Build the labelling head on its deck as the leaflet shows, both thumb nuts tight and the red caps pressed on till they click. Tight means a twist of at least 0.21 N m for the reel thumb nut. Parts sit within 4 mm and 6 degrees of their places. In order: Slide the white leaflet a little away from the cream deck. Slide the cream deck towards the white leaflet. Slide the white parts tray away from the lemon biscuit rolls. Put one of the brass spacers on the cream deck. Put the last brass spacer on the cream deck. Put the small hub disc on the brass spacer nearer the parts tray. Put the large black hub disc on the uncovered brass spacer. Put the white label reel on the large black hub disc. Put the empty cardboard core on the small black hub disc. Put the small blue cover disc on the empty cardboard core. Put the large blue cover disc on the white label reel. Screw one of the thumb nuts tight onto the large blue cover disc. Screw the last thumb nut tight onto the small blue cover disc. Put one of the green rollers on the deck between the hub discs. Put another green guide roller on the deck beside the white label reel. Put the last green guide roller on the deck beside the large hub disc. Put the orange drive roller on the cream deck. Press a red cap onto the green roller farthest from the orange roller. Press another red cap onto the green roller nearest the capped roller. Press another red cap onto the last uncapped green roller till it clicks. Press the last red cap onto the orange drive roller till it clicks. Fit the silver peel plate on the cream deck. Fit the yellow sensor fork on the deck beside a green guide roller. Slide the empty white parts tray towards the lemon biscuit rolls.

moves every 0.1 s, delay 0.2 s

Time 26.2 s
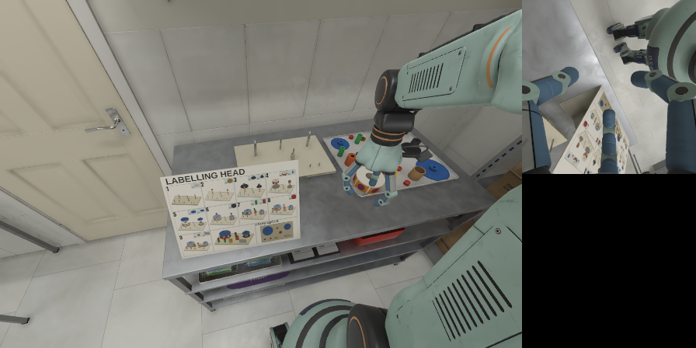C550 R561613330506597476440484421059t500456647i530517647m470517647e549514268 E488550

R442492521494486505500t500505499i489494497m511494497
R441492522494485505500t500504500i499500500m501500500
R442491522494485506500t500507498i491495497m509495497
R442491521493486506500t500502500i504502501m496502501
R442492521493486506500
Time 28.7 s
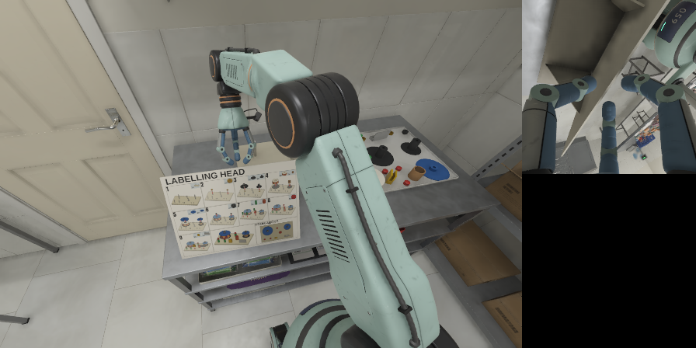C550 R481618357509586451516450415030t500476647i521512647m481511646e516547313 E488550

R501511494t500510496i487492494m514492494
R500506497t500515493i480488489m521488489
Rt500511495i486491492m515491492
R500500500t500493504i510506505m489506505
Ri509506506m495503506
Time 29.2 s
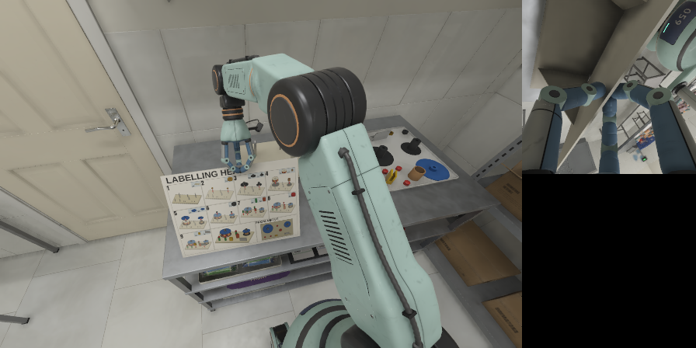C550 R481623354509587451516450415001t500488642i507504641m495504641e517545311 E488550

Ri508505505m496502505
Rt500497501
Rm504497500
Rm504497500
Rm505497500
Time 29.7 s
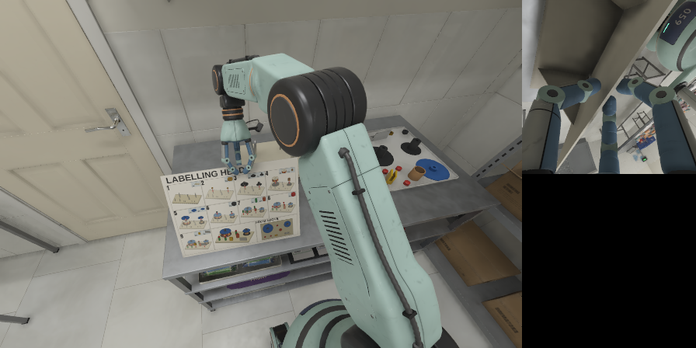C550 R481623354509587451516450415018t500480647i515509647m490506647e517545311 E488550

Rm505497500
Rt500505498i494496497m506496496
Rt500516493i481489489m517490487
Rt500524487i472484480m526484476
Rt500522487i474485479m525485476
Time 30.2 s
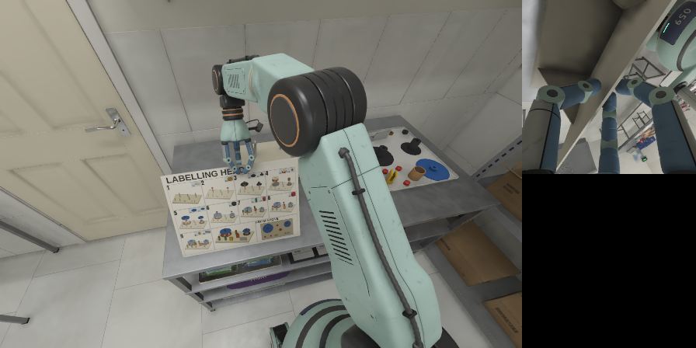C550 R481623354509587451516450415003t500485645i510505644m498501644e517545311 E488550

Ri475487481
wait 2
R502501493
R503503485
R504503481
R504502482
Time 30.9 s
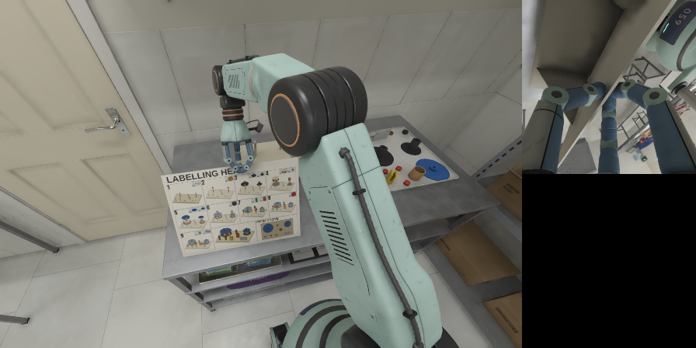C550 R482623352509587451516450415000t500488644i508502643m498501643e518542309 E488550

R503502486
R502503490
hold
R500503498
hold
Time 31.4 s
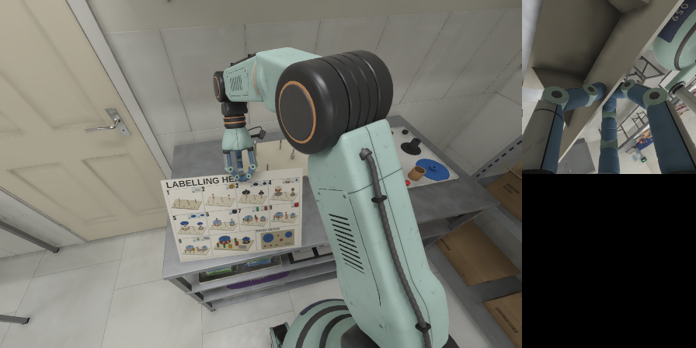C550 R484623345509587451516450415000t500488644i508503643m498501643e519538305 E488550

hold
R500500500
hold
hold
hold
